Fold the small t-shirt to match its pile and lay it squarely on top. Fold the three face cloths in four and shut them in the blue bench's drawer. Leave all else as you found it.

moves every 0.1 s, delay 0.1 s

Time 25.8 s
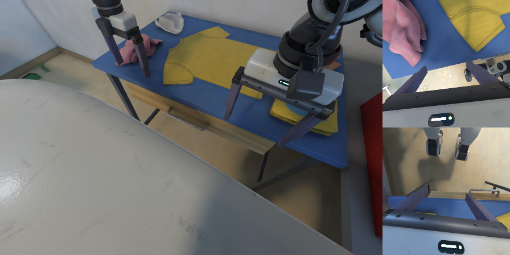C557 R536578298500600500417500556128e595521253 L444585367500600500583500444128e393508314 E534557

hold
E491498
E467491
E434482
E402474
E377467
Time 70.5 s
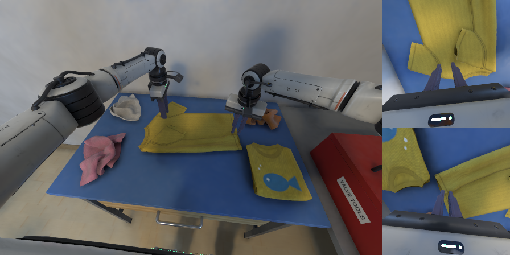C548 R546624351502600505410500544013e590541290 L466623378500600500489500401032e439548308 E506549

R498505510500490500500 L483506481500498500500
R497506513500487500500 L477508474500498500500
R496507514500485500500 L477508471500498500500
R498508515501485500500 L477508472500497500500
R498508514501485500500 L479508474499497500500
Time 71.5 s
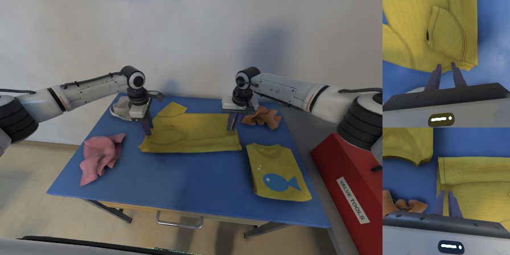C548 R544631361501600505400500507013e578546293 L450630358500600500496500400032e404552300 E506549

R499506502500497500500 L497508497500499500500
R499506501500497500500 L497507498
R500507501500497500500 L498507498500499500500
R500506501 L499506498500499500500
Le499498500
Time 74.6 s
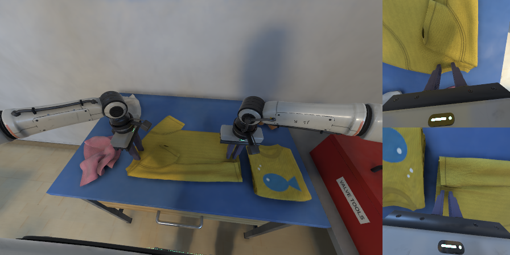C548 R538634326500600506401500510013e598544285 L443634329500600501489501401032e384553286 E506549

R498502482 L498502487499501500500e494500494
R499502483499501500500 L497502487499502500500e496501495
R499502485 L497502488e495499495
R499502486500501500500 L498502489
R499502487 L498502490499501501500
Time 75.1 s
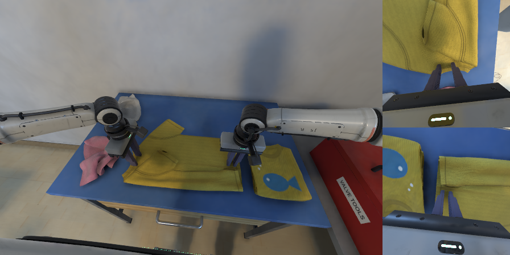C548 R537634318500600506401500512013e601544283 L442634323500600501488501401032e380551282 E506549

R499502489499501500500 L498502492
R500502493 L499502495
hold
hold
hold
R500502501
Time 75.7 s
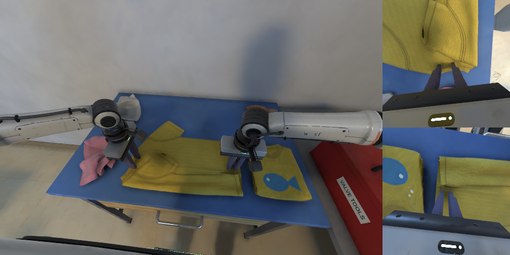C548 R537634315500600505401500513013e602544282 L442634321500600501487501401032e379551282 E506549

R500502504
R501502506
R501502507
R500502507500499500500
R500502506
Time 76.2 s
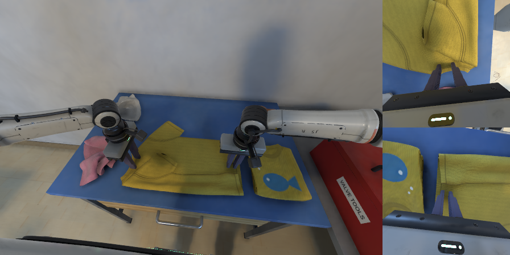C548 R537634317500600505401500513013e601544283 L442634321500600501487501401032e379551282 E506549

hold
hold
R500502501
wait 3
R500497501500502500500 L500497501
R501491502500504500500 L501492502
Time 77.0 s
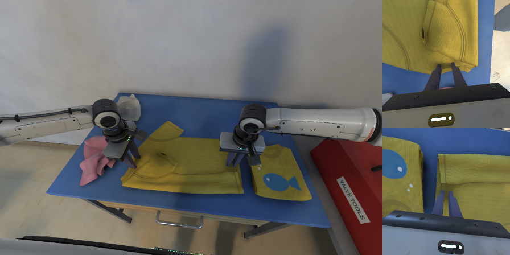C548 R537634319500600505401500512013e601544283 L442634321500600500487500401032e379551282 E506549

R501489504501505500500 L503489505
R501489504501506500500 L504489507500501500500
R502492506500510500500 L506492512
R502494508499515500503 L508495516
R502497509499518500500 L509497518500499500500
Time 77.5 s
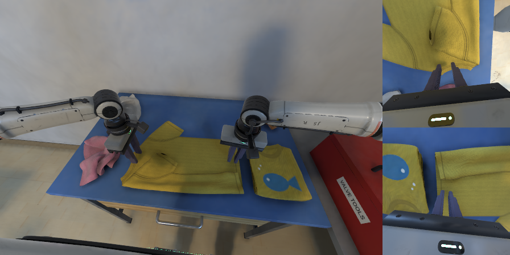C548 R538629321501600505404500526013e601542283 L444629325500600500486500401032e381550284 E506549

R502498510500518501500 L509498518
R502499510500518501500 L509498519
R503499510499518501504e496496503 L510498520
R503499510499517500500e496496503 L510498520
R502498510500517500500 L510498520501499500500
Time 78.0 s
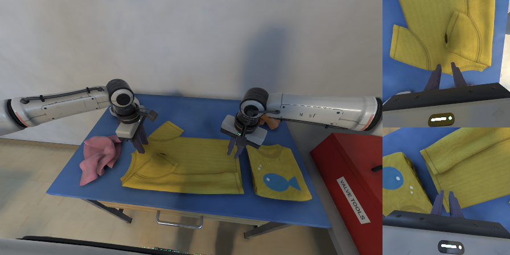C548 R539627327502600503420499560017e599541285 L449628336500600500487500401032e390550292 E506549

R502498510500517501500 L510498520
R503498510500518501500 L510498520
R503499510500518500503 L510499520
R502499510500518500500 L510499519e517497511
R502499510499517501500 L510499519500499500500
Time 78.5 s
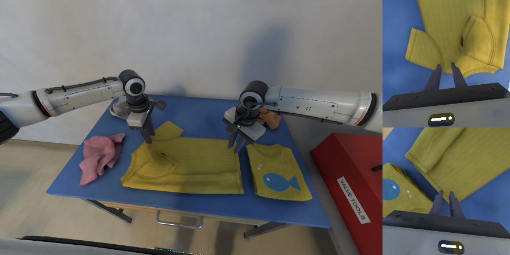C548 R540627332502600502441499581020e597542285 L454627346500600500488500401032e397551297 E506549

R502498510499517501500 L509498520
R502498510500517500500 L510498520
R502498510500518500500 L510498520
R503498510500518501503 L510498520
R503499510500517501500 L510499520501499500500
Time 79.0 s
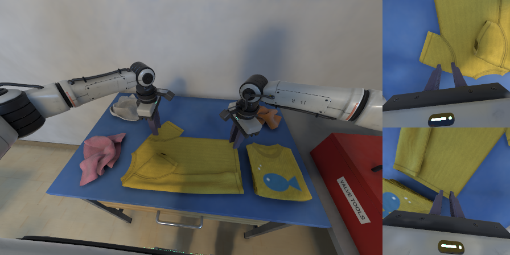C548 R541626337501600500472500596020e595542287 L460626357500600500489499401032e407550302 E506549

R502500510500517501500 L510500519
R502502509500517500500 L509501518
R502505508500514500500 L508504517
R502508508500511500500 L508508517
R502511507500509500500 L508511515
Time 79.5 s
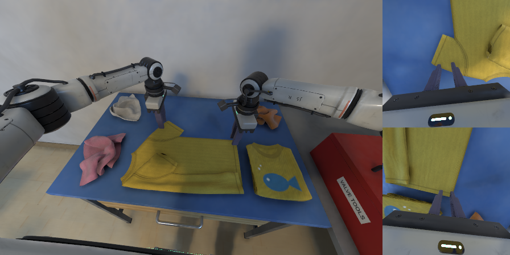C548 R543627342500600500501500600023e593543288 L465627366500600500490500401032e419550306 E506549

R502511506500508500500 L507511513
R501507503501505500500 L504507508
L501503503
R500500500500500500500
hold
